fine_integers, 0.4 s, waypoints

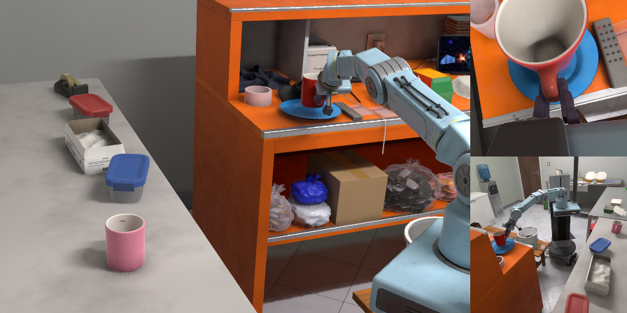R 745 -511 968, 54 -41 -73, -60 -80 0, 14. Base. Camera -235 1225 1601, 55 -74 -39, -79 -61 5
74502,-51073,96832,25843,-8609,10167,1364,0,0,0

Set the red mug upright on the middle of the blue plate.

74821,-51484,95232,25771,-8582,10274,4,1,-1,2
